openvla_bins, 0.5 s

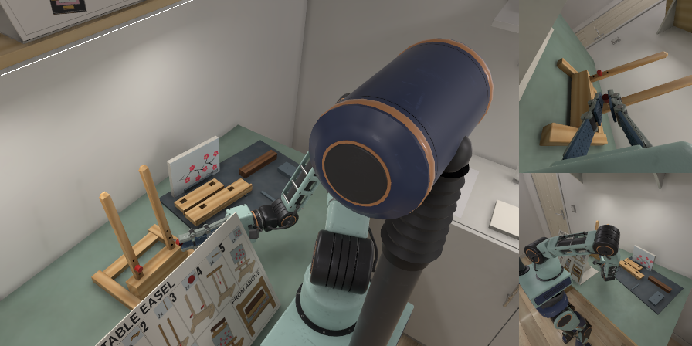R -193 183 1132, -94 25 -24, -10 -86 -49, 14. Base. Camera 1003, 4 -75 -66

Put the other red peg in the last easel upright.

120 126 134 128 127 129 0 128 128 128
